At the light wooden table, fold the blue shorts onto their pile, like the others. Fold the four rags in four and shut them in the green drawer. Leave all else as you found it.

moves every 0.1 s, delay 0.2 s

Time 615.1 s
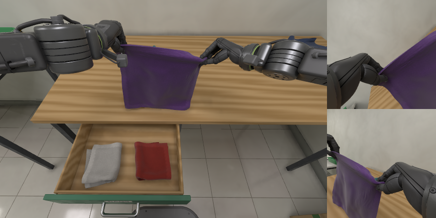C552 R531569352431570518481459589000t510534604i519542606m502541607r489538602l477540592e620537273 L472559351509585552485552416000t513469605i518456606m503461605r489462602l476460592e392532286 E500552

R496512515497500497500 L496513516495500501500
R496513516496499497500 L496515517495500501500
R496514518496499497500 L495516519495500501500e505502506
R495514519496500496500 L495518520495500501500
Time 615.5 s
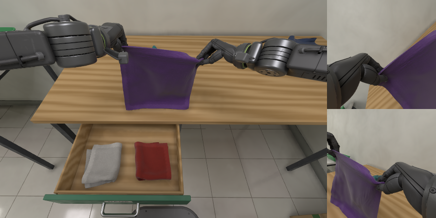C552 R530574357433573515479463591000t510534604i519542606m502541607r489538602l477540592e616534278 L471563357508588547485547413000t513469605i518456606m503461605r489462602l476460592e393534287 E500552

R495516520496500496500 L495518521494500501500
R495517521496500496500 L496520522494500501500
R496518522497499496500 L496520523494500501500
R496519522497499495500e467487524 L496521523495500501500
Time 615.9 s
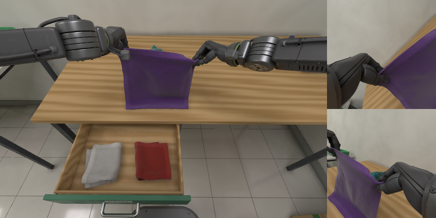C552 R528580364436576510477469592000t510534604i519542606m502541607r489538602l477540592e607527286 L470570364507591540484541410000t513469605i518456606m503461605r489462602l476460592e396535290 E500552

R496520522497500495500e466491524 L495522523495500501500
R497521522496500496500e465495524 L496522523495500501500
R497520522497500496500e467500523 L496522524494500501500
R497520522497499496500e471506521 L497522523494500501500
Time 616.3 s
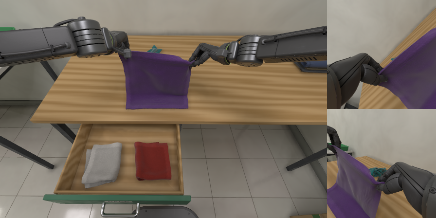C552 R527587372440580506475474593000t510534604i519542606m502541607r489538602l477540592e595523294 L469578373506594534484534407000t513469605i518456606m503461605r489462602l476460592e399537293 E500552

R497520521497499496500e476514520 L497521523495500501500
R497520521498500496500e478516518 L498521522496500501500
R498519520499500496500e479518517 L498520521496500501500
R498518519499500496500e480518515 L498519520
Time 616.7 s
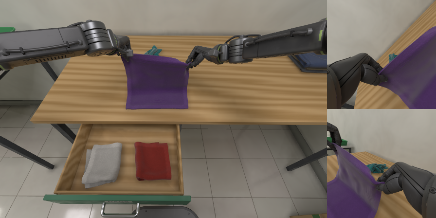C552 R526595380444583502473479594000t510534604i519542606m502541607r489538602l477540592e587526301 L468586381505596527483528405000t513469605i518456606m503461605r489462602l476460592e404539298 E500552

R498517518499499497500 L499518519497500500500
R499516516500499497500 L499517518498500500500
R499514515500499497500 L499515517498500501500
R499513514500500497500 L499514515498500501500
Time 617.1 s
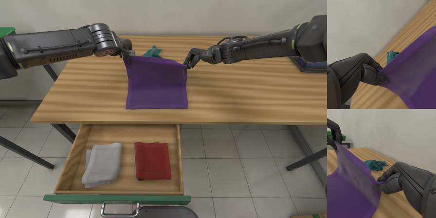C552 R525601387447585501471481594000t510534604i519542606m502541607r489538602l477540592e580532305 L467593388505597523483524404000t513469605i518456606m503461605r489462602l476460592e409542301 E500552

R499511512500500497500 L499512513
R500510510 L500510510499500500500
L500506506
L500502502
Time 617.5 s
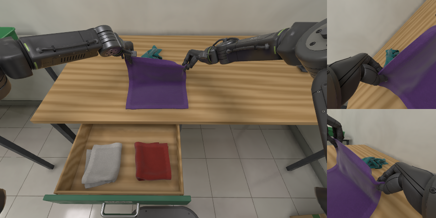C552 R525606392450587500470483594000t510534604i519542606m502541607r489538602l477540592e575537308 L467598393504598521483521404000t513469605i518456606m503461605r489462602l476460592e413545304 E500552

hold
hold
hold
hold
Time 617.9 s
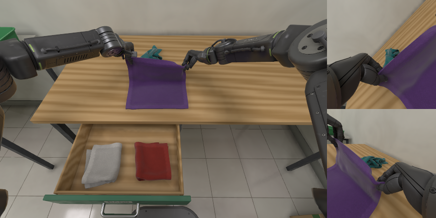C552 R525606393450587501470482594000t510534604i519542606m502541607r489538602l477540592e574537309 L467598394504598521483521404000t513469605i518456606m503461605r489462602l476460592e414545305 E500552

R500500496501499500500 L500500495501500500500
R500501493502499500500e510507498 L500501490502500500500e494497497
R500502490503499500500 L499502485504500500500
R501501488504499501500 L499502483505500499500
R501502487505499501500 L499503481505500499500
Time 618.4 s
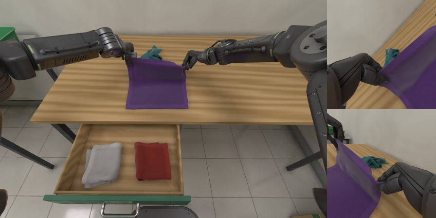C552 R525607391451587501470481593000t510534604i519542606m502541607r489538602l477540592e578538308 L467599392504597522483523404000t513469605i518456606m503461605r489462602l476460592e412545303 E500552

R500502486505499501500 L500505480506500499500
R500504485506499501500 L500506479507500499500
R500504484506499501500 L499507478507500499500
R500505483506499501500 L499508477507501498500
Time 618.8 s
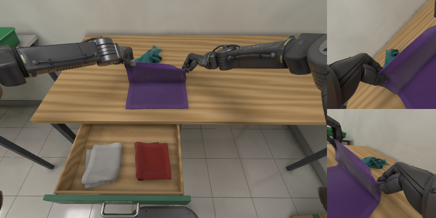C552 R525608388450586506469476592000t510534604i519542606m502541607r489538602l477540592e585541305 L467600387505596529484529406000t513469605i518456606m503461605r489462602l476460592e406547300 E500552

R500505483507499501500 L499508476507501498500
R500506483507499501500 L499509476508500498500
R501506483507499501500 L499511476508500499500
R501507483507499501500 L500512477508500499500e489514490
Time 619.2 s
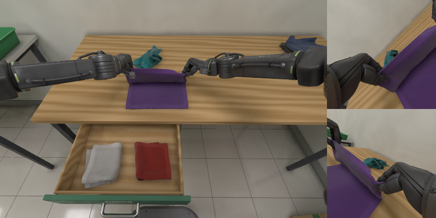C552 R525610382449585512468468589000t510534604i519542606m502541607r489538602l477540592e594548301 L466603379507593537484538409000t513469605i518456606m503461605r489462602l476460592e400553296 E500552

R501508482507499500500 L500514477507500499500
R501510483506499500500 L500515477507500499500
R500510483506499500500 L499516478507500499500
R500511484506499500500 L499517479507500499500
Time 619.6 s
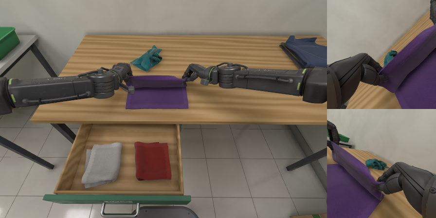C552 R525612377449584519468461586000t510534604i519542606m502541607r489538602l477540592e601557296 L466607372508589546485547413000t513469605i518456606m503461605r489462602l476460592e396558292 E500552

R500510485507500500500 L500517481507500498500
R500511486506500500500 L500517482506500499500
R500511487505499500500 L500517484505500499500
R500511489505499500500 L499517485504500499500
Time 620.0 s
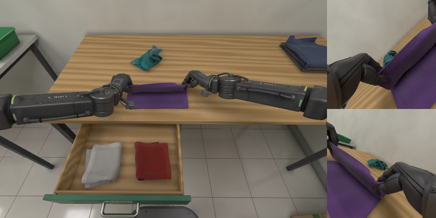C552 R525616372449582525467454583000t510534604i519542606m502541607r489538602l477540592e605567291 L466613365509584553486554417000t513469605i518456606m503461605r489462602l476460592e394565289 E500552

R500510490504499500500 L500517487504500499500
R501510492504499500500 L500515488504500499500
R501509492503499500500 L500514490
R501509493503499500500 L500512491503501500500e501506498
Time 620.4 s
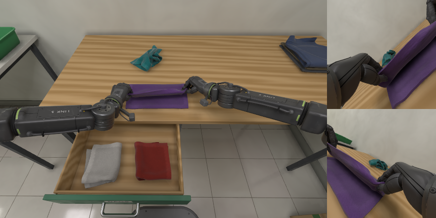C552 R525620369449581529466450580000t510534604i519542606m502541607r489538602l477540592e606574288 L466619360510581558486559420000t513468605i518456606m503461605r489462602l476460592e394570287 E500552

R500507494503499500500 L499511493
R500505496 L500507495502500500500
hold
hold
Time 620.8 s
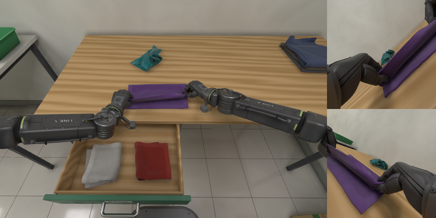C552 R525624367449580531465447578000t510534604i519542606m502541607r489538602l477540592e606579285 L466624358511579560486561422000t513468605i518456606m503461605r489462602l476460592e394573286 E500552

hold
Rm503485491 L499499499t506459474m502512493
R501498498t506529484i497484492m502493494r500506501l499505501 L499498499t504469484i498518492m501505496r499495501l499496500
R501497498t503505497i499504500m501508499r499512501l497516501 L499497498t501492496i499500498m500491499r499484502l499488501
R502497498t502486500i500516500m501515499r500520500l499520500 L499497497t500510500i500487500m500484501r499484501l500483500
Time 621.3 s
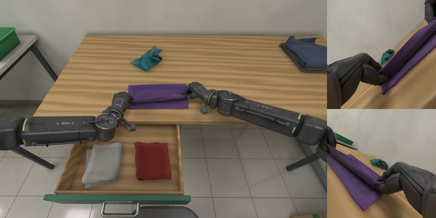C552 R525624366449580532465447577000t510534604i519543606m503542607r489539602l477541592e606579285 L466624357511579561486562422000t513468605i518455606m503461606r489461602l476460592e394573286 E500552

R501497498t502482501i499517500m500517499r500514500l500514499 L499497497t500513500i500486499m500482501r501485499l500485500
R501497497t502480501i498516498m500516499r501508499l501507499 L499497497t500516500i500486498m501487500r501491499l501493499
R501496497t500491500i499509498m500508499r501506500l502505499 L499497497t500507500i500494499m501494499r501495499l501494499
Rt500498500i499504499m500504500 L499497497i500499500m501499499
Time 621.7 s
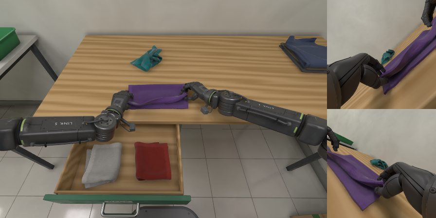C552 R525623366449580532465447577028t513519605i518560606m504560605r489557602l476559592e607579284 L466623357511579561486562422024t513479605i518442605m503442606r489443602l476443592e393573285 E500552

R501497498t500502500m500501500 L499497497t500499500i500502501
R501498498t500502500l500501500 Ll500499500
R501498498i500499500
Ri500498500m500499500
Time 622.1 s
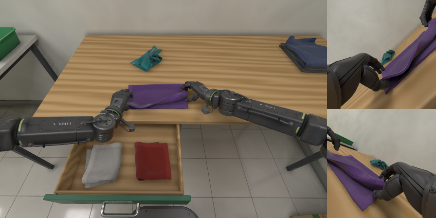C552 R526622366449580532465447577033t513518604i517564605m503563605r490561602l477563592e608578284 L465622356511579561486562422027t513481604i518441606m504441605r490441602l477439592e393573285 E500552

Ri500497500m500498500
hold
Ri500497500
hold
R502497498t500495500i500504501m500505501r500506500l500505500 L498498498500501500500t500504500i500496500m500496500r500496500l500496500
R507493494499498498500t500490500i500511501m500512501r500510500l500508500 L493494494498504500500t500510500i500490500m500491500r500490500l500490500
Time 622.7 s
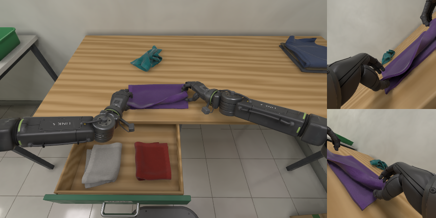C552 R526622365449580532465447577030t513518604i517561605m503561605r490561602l477563592e608578284 L465622356511579561486562422027t513480604i518442606m504441605r490441602l477439592e393573285 E500552

R512487490498496496500i500512500m500513500 L487489490496508501500t500511500i500489500m500489500r500489500l500489500
R516483488497494493500i500509499m500510499 L482485489494511502500r500492500
R518480489497492491500i500505499m500506499l500503500 L480483491494514502500
R519480493497490490500i500502500m500501500 L480483495492515503500
